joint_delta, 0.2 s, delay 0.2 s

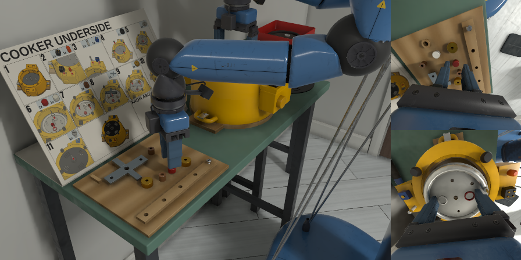R joints -25 4 103 0 -107 -53, 420 -55 153, 0 0 -100, -98 20 0, 87. L joints 13 -1 88 0 -87 37, 421 294 43, 0 0 -100, -76 65 0, 30. Torso joints 785. Base. Camera 88 840 520, 38 -75 -54, -89 -45 0

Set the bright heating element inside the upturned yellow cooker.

R500496489500516495490 B500500500
